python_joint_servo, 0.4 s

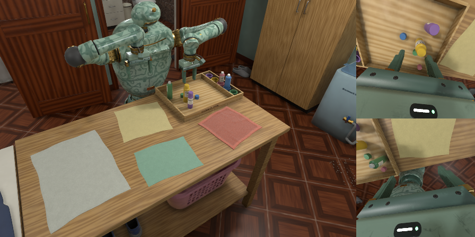R joints 134 43 -81 127 -100 123 -135, 382 -154 210, 0 0 -100, 0 -100 0, 110. L joints 134 28 -100 106 146 -105 108, 489 91 155, 1 1 -100, 0 -100 -1, 56. Torso joints 166. Base. Camera 1393 -556 795, -65 41 -64, 53 85 0
right.servo_j([2.346, 0.755, -1.419, 2.210, -1.749, 2.148, -2.359])
right.gripper.move(0.110)
left.servo_j([2.347, 0.485, -1.749, 1.845, 2.553, -1.831, 1.890])
left.gripper.move(0.056)
torso.move(0.166)
base.move(0.000, 0.000, 0.000)

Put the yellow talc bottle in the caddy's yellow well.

left.servo_j([2.336, 0.443, -1.746, 1.823, 2.537, -1.811, 1.899])
